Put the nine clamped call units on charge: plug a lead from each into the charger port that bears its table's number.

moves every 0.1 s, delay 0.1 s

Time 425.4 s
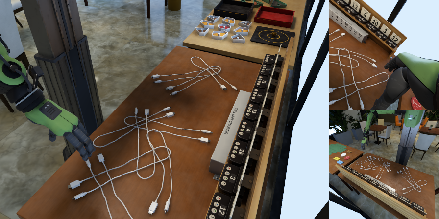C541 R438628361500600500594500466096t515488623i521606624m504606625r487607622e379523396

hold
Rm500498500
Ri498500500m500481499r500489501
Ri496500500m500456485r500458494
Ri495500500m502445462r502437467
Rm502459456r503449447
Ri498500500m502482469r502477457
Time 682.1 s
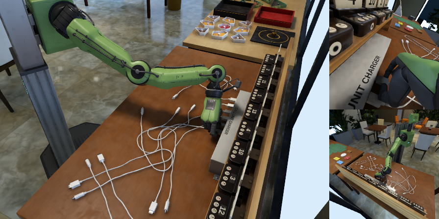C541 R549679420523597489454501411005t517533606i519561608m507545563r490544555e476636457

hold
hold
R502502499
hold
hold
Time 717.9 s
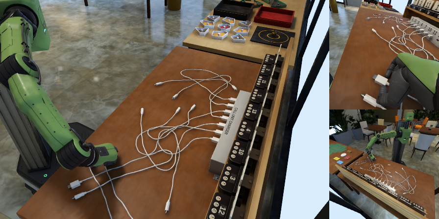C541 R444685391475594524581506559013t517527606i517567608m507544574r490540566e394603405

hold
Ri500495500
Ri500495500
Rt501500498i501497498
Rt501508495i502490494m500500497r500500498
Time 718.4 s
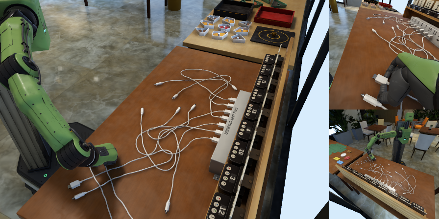C541 R444685391475594524581506559006t517531607i518562609m507544574r490540566e394603405

Rt502515492i503485491r500500497
Rt502517492i503484491m500500497
Rt502518491i504482490m500500497r500500497
Rt502519491m500500497r500500497
Rm500500497
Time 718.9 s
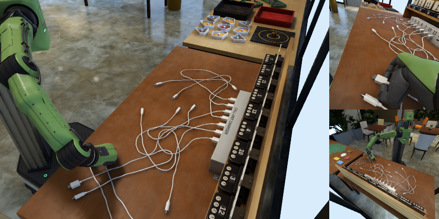C541 R444685391475594524581506559005t518532606i518561608m507544570r490541562e394603405

R501495500501500500500i504481488m500500497r500500497
R502487500503499501500
R510480499502501499500t502518490i504482488m500500497r500501497
R522478498501505495500
R533482497498509491500t501517491i503482489m500500497
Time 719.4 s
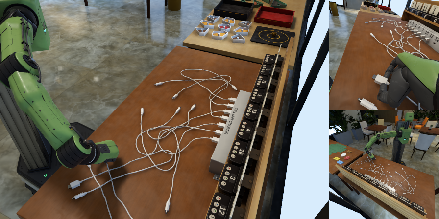C541 R447680391477593527582504558005t518532606i518561608m507544565r490541558e395602405

R538487496496512488500m500501498r500501499
R539491496496513487500
R538492496496514487500i502483489m500501499r499501499
R535494495497515487500t502516491
R532496495498516487500
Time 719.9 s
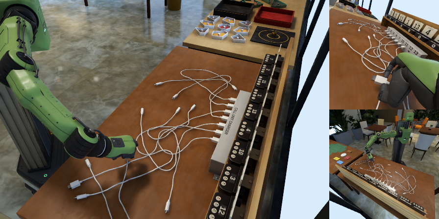C541 R467673388502597523591489539005t517532606i520561609m507545563r490543556e394600405

R529499495498516488500r500501500
R528499495498516488500
R526500496498517489500t503515492i502484489
R523501496499517490500
R520502497499517490500
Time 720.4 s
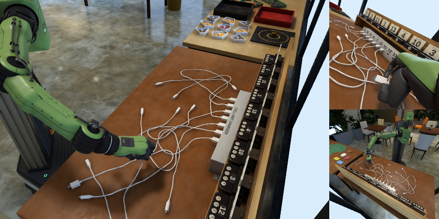C541 R483672386527595516595471512005t518532606i518561609m507545563r489544556e390603403

R519501497499518491500
R516501498500518492500
R514501499500518492500
R511501499501518492500
R509501499501518493500
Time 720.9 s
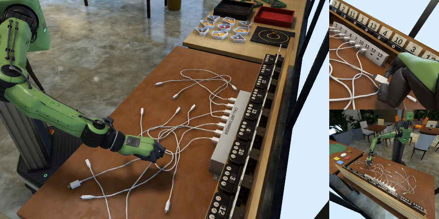C541 R492673384544590503588457482006t518532606i518561609m507545563r489544556e386609402

R506501500502518494500
R505501501502518494500
R503500501503518494500
R502500502504518495500
R500500502505518495500
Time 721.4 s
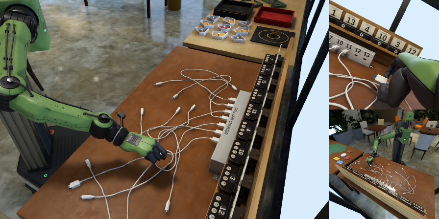C541 R495673383553584491573450453005t518532606i518561609m507545563r489544556e383619403

R499500503505518495500
R499500503505518496500
R498500503506518496500
R498499503507518497500
R497498504507518497500
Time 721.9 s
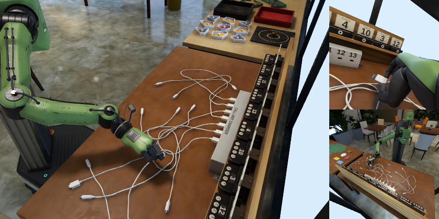C541 R494673384555582482549451428005t518532606i518561609m507545563r489544556e383630406

R496498505508517497500t501515492
R496497505508517498500
R495496504508517499500
R494496505508517499500
R494496505508517499500
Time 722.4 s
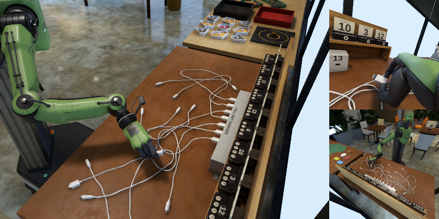C541 R492672386552582477521461410005t518532606i518561609m507545563r489544556e387640412

R493495506509517500500
R493495506509518500500
R493495506509517500500
R493494506509517501500
R492494507510517501500
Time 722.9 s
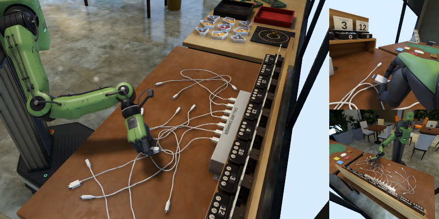C541 R489670390545586476492477403005t518532606i518561609m507545563r489544556e395646419

R492493507510517501500
R492493507509516502500
R491493508510516503500
R490492509510516503500
R493494507507512502500
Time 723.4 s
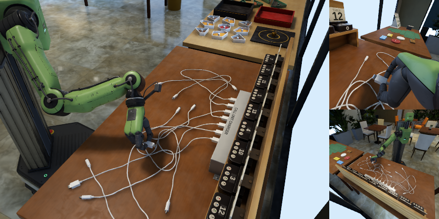C541 R484667394535591480463493407005t518532606i518561609m507545563r489544556e405646425

R496497503503506501500
hold
hold
Rt500515493
hold
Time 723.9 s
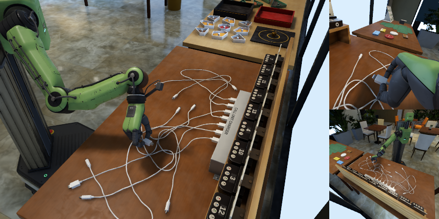C541 R483666395532593481456497410005t518532607i518561609m507545563r489544556e408645427

hold
hold
hold
hold
hold
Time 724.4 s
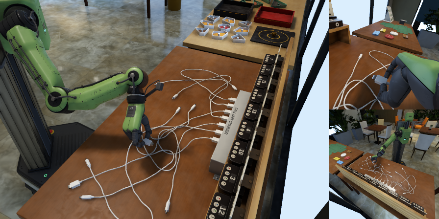C541 R483666395532593481456497410006t518532607i518560609m507545563r489544556e408645427

hold
B501500500
B508500499
B520500499
B533500502
B545501508
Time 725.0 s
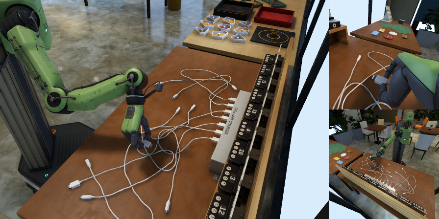C541 R483665392532593480454497411006t518532607i518560609m507545563r489544556e409645426

B555502508
B562502506
B564502503
B564502501
B561502499
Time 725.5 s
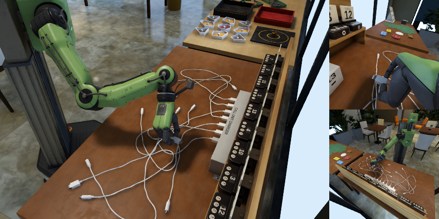C541 R507666397532593480453497412006t518532607i518560609m507545563r489544556e437645432

B554502498
B544502498
B532502498
B518502497
hold
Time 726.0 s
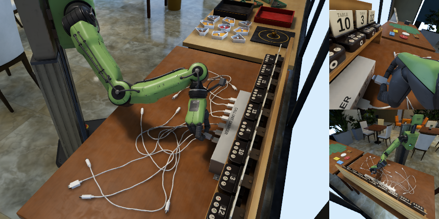C541 R536666403531593480453497412006t518532607i518560609m507545563r489544556e462645438

hold
hold
hold
hold
hold
